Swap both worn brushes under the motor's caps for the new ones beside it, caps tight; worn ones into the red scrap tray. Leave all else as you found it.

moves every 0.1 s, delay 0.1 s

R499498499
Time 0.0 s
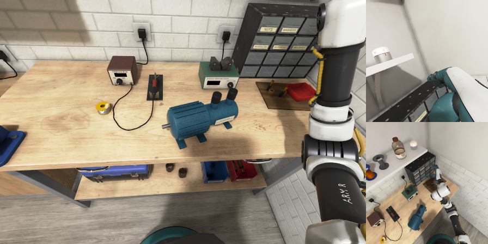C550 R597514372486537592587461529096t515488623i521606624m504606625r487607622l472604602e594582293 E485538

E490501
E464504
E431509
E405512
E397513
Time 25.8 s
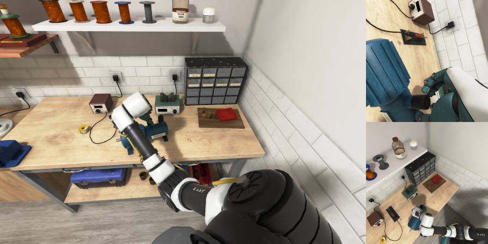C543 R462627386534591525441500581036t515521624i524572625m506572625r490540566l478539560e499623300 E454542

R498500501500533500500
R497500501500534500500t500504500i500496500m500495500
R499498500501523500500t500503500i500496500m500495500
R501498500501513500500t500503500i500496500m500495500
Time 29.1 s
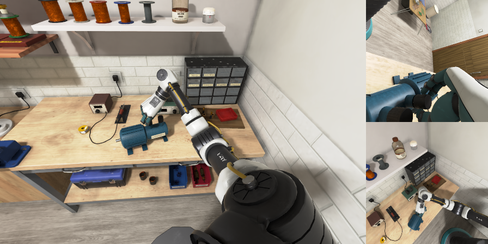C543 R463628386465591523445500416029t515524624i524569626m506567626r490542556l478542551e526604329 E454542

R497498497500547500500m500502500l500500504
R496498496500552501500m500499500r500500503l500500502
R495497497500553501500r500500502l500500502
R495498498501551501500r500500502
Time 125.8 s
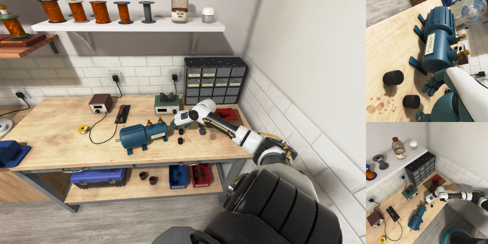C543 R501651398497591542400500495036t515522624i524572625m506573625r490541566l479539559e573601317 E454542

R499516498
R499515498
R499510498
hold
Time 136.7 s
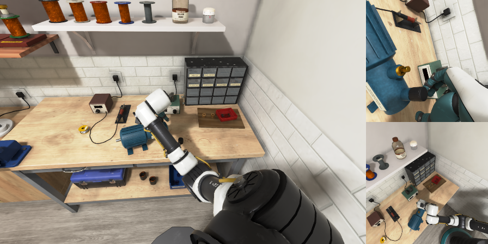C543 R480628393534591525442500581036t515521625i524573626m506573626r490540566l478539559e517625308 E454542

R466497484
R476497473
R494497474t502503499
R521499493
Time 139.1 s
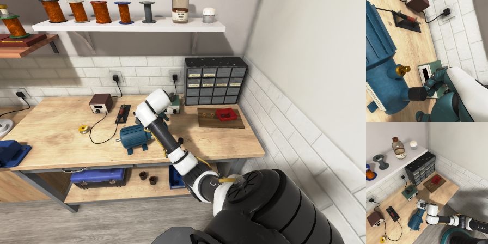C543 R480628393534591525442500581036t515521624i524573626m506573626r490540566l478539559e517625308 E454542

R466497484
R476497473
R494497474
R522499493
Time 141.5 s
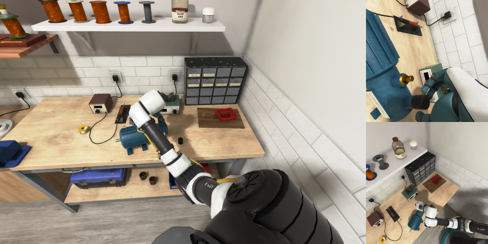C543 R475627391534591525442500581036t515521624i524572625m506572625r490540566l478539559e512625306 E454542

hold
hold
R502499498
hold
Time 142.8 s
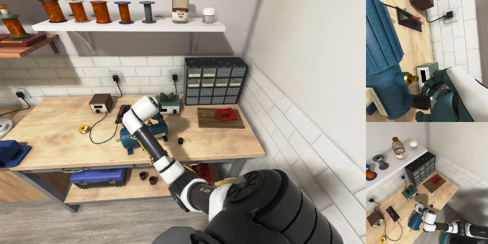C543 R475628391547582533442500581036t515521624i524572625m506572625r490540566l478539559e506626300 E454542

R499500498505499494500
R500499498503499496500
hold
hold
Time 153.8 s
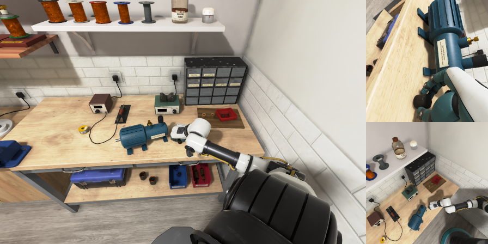C543 R500657381512591541404499529021t515529624i524566625m506564625r490540562l479539556e577611303 E454542

R499486500r500500497l500500498
Rt501514496l500500498
Ri499493498m499493497r500501498l500501498
Rm499492497
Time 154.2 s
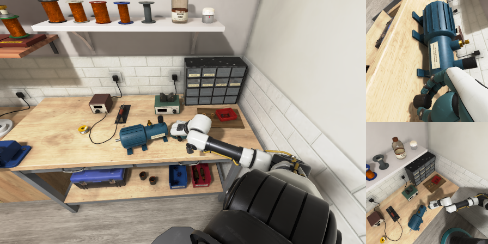C543 R500652381512591541404499529020t515530624i524566625m507564625r490540559l479539553e580606306 E454542

R499498499t501514496r500501498l500501499
R498492499t502515495r499501499l500501499
R496482500500499499500r499501499
R493469502500498499500t501516495i499492498r500501499l500501499
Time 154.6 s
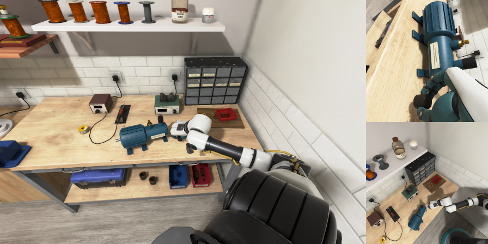C543 R500652381512591541404499529020t515530624i524566625m506563625r490541557l479541551e580605306 E454542

R490456504499497500500
R487448506499496500500
R483445506499494500500r499501500
R478450507499492500500
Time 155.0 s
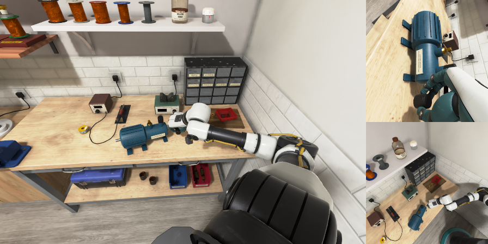C543 R497638382511591541403500526020t515530624i524566625m506564625r490542556l478542551e583591315 E454542

R474456507498490500500
R469463507498488501500
R467466505498487501500
R466469504499486501500
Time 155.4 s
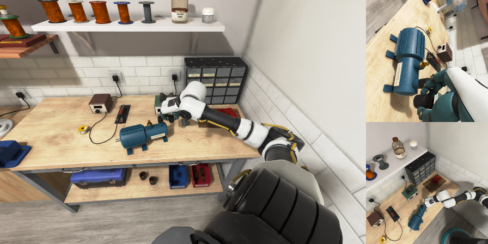C543 R488621385506592540401500514020t515530624i524566625m506564625r490543556l478542551e573595321 E454542

R466471502499486501500
R466476501499485502500
R466481499500484502500
R469492498500484502500
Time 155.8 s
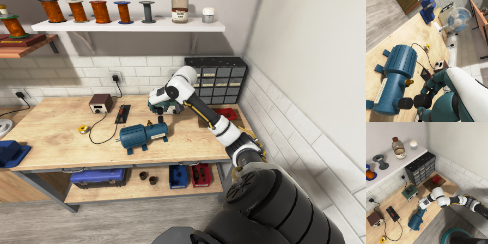C543 R475610386497592538400498495020t515530624i524566625m506564625r490543556l478542551e551605325 E454542

R472505497501485502500
R478518498501488502500
R486526498501493502500
R494528499500497501500
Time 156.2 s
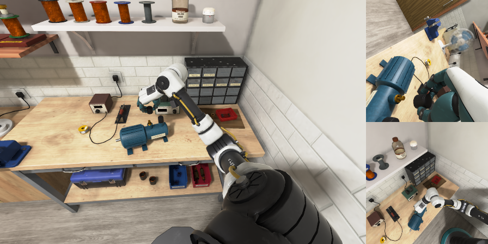C543 R464612386487592537403496475020t515530624i524566625m506564625r490543556l478542551e537609326 E454542

R499523498
R501515498
R500506498
R500501499
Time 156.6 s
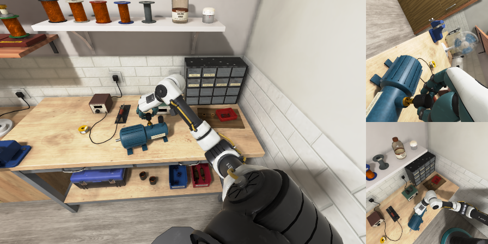C543 R463621386485592536404495473020t515530624i524566625m506564625r490543556l478542551e537612323 E454542

hold
hold
Rt500515496
R500498498
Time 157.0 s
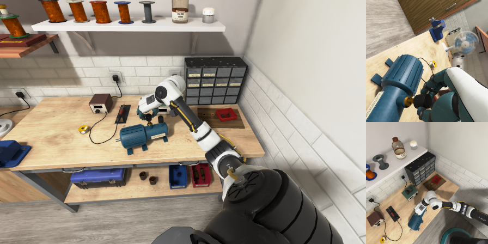C543 R463622386485592537404495473020t515530624i524566625m506564625r490543556l478542551e537613323 E454542

hold
R501498497
Rt501516495
Ri499492498m500492497
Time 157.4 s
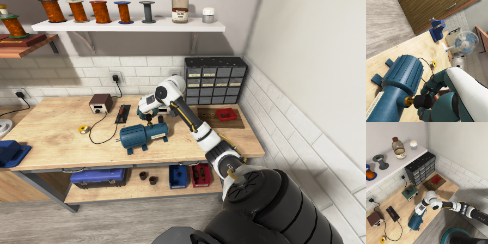C543 R463622386485592537404495473020t514530624i524565625m506564625r490543556l478542551e537613323 E454542

Rt502517495
hold
hold
R499502498
R499507497499500500500
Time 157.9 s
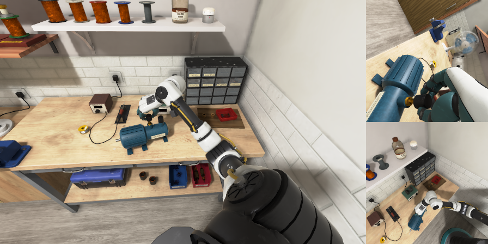C543 R463622386485592537404495473020t515530624i524565625m506564625r490543556l478542551e537613323 E454542

R499510497
R500509498
R500507498
R500505498i498491497
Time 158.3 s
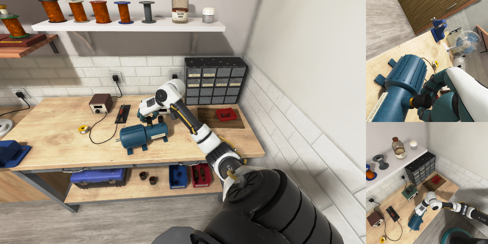C543 R463626385485592536404495473020t515530624i524565625m506564625r490543556l478542551e537614321 E454542

R500503498
R500501499
R500501499
hold
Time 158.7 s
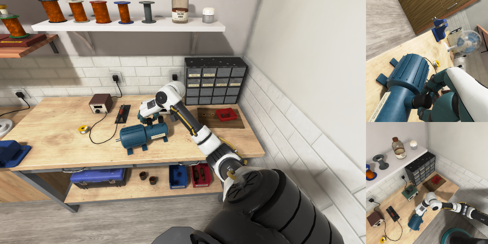C543 R463627385485592536404495473020t515530624i523565625m506563625r490543556l478542551e538615321 E454542

R500500498500504500500
R499499498500510500500
R499499498500519500500
R498499498500527500500
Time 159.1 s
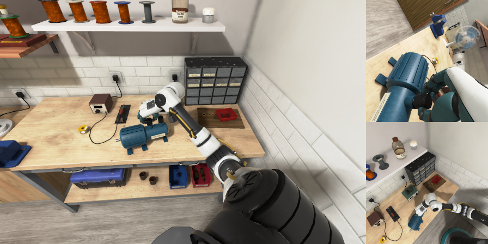C543 R463628385488592537402495481020t514530624i523565625m506564625r490543556l478542551e537616320 E454542

R497499498501536500500
R496499498501542500500
R495499498501547500500
R495499499500548500500
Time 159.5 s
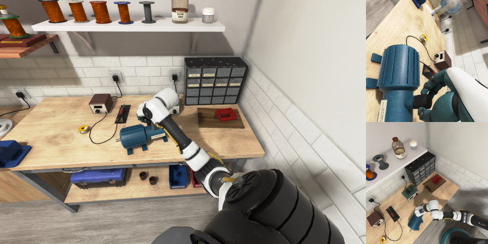C543 R462628385505592538404495527020t514530624i523565625m506564625r490543556l478542551e528623311 E454542

R495499499500546500500
R496499500500541499500t504517495
R497498500501532499500
R498495499501518499500
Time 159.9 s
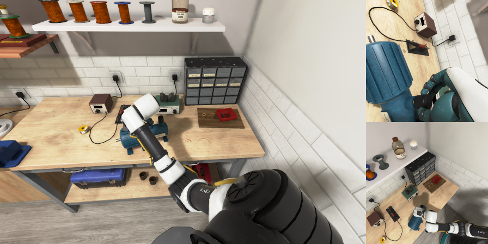C543 R462628385525592529433495574020t513530624i523565625m506564625r490543556l478542551e507626301 E454542

R498493499
R499493499500501500500
hold
hold
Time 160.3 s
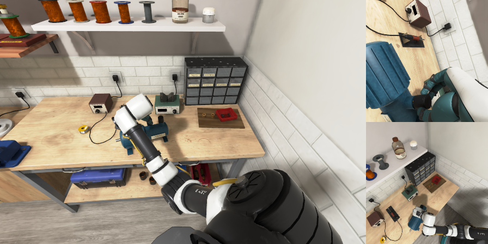C543 R462627385529592526442496581020t515529624i523565625m506564625r490543556l478542551e501625299 E454542

hold
R498496498t502510497i499495499m500495498
R498497498t500502500i500499500m500499500
Rt500498500i500502500m500502500
R498497498t500497500i500504500m500504500
R492498497500500496500t501494500i500507500m500508499r500499501l500499501
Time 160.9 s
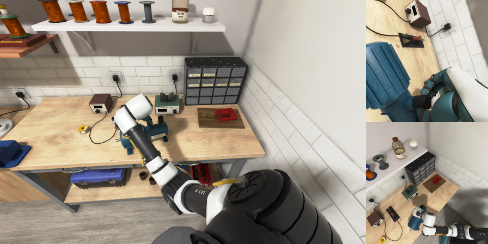C543 R462627385528592526442495581023t514528625i523566625m506565626r490543556l478542551e501625299 E454542

R488499494499500493500t501493499i500504500r500499504l501497503
R488500487t500496500i500502500m500504500l500499504
R497499485499500497500t500499500r500499507l500499503
R518499499l501500505
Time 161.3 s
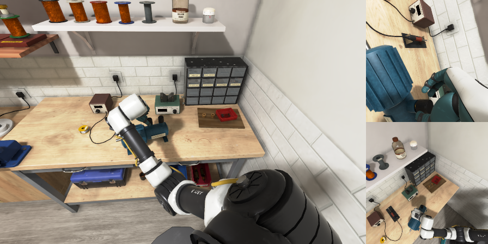C543 R459627383534591525441499581036t515521624i523571625m506573625r490541559l478540553e496624297 E454542

R534498517r500499504
R524498526m501499500r500500502l501500504
R501499520i500499500l500500502
R475498501
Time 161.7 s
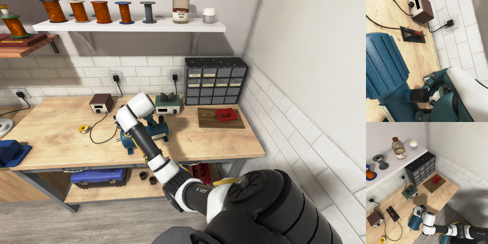C543 R467627387535590525441500581037t515521624i524573625m506573626r490540565l479539559e503625302 E454542

R466497483
R478497472
R497497475
R524499495
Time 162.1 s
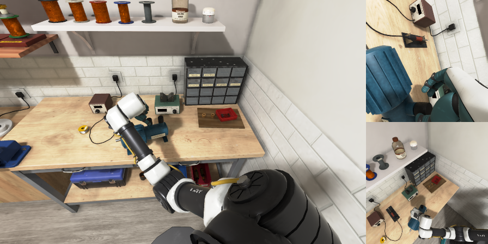C543 R458627384534591525441500581038t514520624i524572625m507572626r490540566l479539560e495623298 E454542

R537499517
R525498527
R500499520m499498499
R475498500
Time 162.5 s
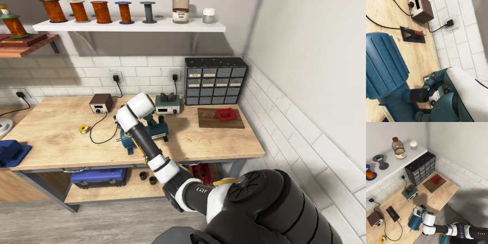C543 R467627387534590525441500581037t515521624i524573625m507573626r490540566l479539560e503625302 E454542

R466497482
R478497472
R497497475
R524499496
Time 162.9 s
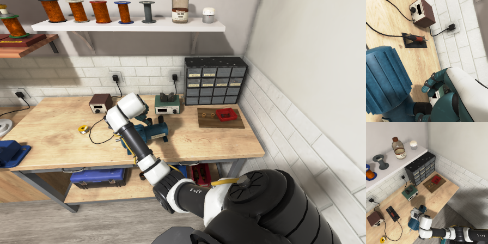C543 R458627384534591525441500581037t514520624i524572625m506572625r490540566l479539560e495623298 E454542

R537499517
R525498527
R500499520m500498500
R475498501
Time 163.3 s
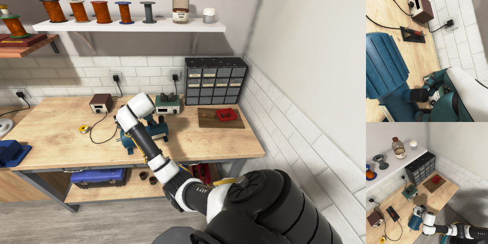C543 R467627387534590525441500581037t515521624i524573625m506573625r490540566l479539560e503625302 E454542

R466497482
R478498472
R497497475
R524499496
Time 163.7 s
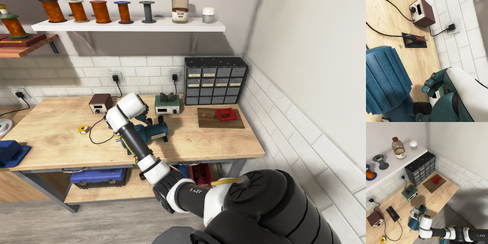C543 R458627384534591525441500581037t514520624i524572625m506572625r490540566l479539560e495623298 E454542

R537499517
R524499526
R501499520
R475498501
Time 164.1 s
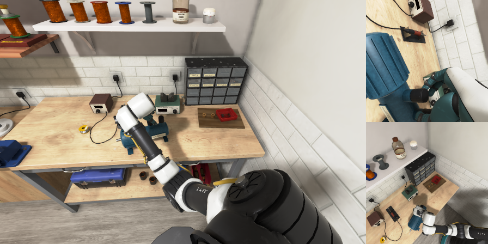C543 R467628387534590525441500581037t515521624i524573625m506573625r490540566l479539560e503625301 E454542

R466497483
R477497472
R497497474
R524498495
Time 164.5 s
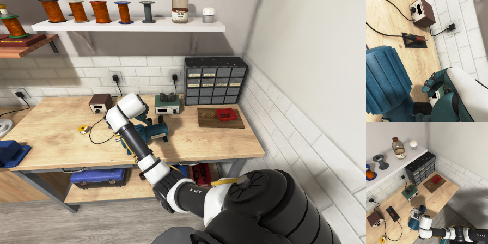C543 R457627384534591525441500581038t514520624i524572625m506572625r490540566l479539560e495623298 E454542

R537499517
R525498527
R501499520
R476498501
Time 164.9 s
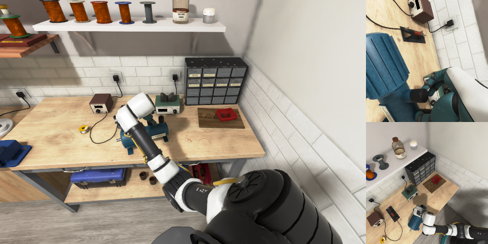C543 R467627387534590525441500581037t515521624i524573625m506573625r490540566l479539560e503625301 E454542

R466497483
R477498472
R496497475
R524499496
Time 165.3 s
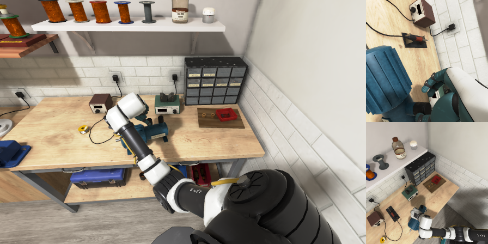C543 R458627384534591525441500581037t514520624i524572625m506572625r490540566l479539560e495623298 E454542

R538499517
R525499526
R501499520
R475498501
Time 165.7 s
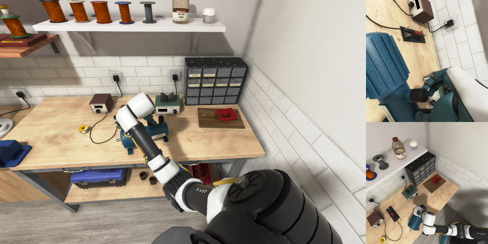C543 R467628387534590525441500581037t515521624i524573625m506573625r490540566l479539560e503625301 E454542

R466497483
R478497472
R496497474
R523498495
